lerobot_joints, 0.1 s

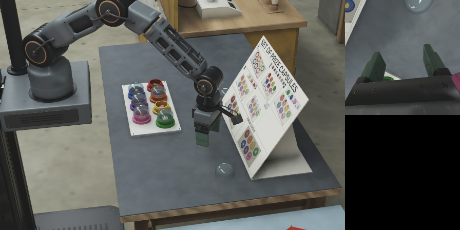R joints 30 51 79 1 50 4, 531 -275 87, 0 1 -100, -57 -82 -1, 75. Torso joints 583. Base. Camera 245 -1666 1084, 11 83 -55, 99 -14 -2
{"j1.pos": 30.4, "j2.pos": 51.3, "j3.pos": 79.3, "j4.pos": 0.7, "j5.pos": 49.6, "j6.pos": 3.6, "grip.pos": 79, "t1.pos": 582.7, "forward.pos": 0.0, "left.pos": 0.0, "turn_left.pos": 0.0}

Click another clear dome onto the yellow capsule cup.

{"j1.pos": 33.3, "j2.pos": 59.7, "j3.pos": 63.4, "j4.pos": 0.1, "j5.pos": 56.6, "j6.pos": -2.8, "grip.pos": 79, "t1.pos": 582.7, "forward.pos": 0.1, "left.pos": 0.0, "turn_left.pos": 0.0}
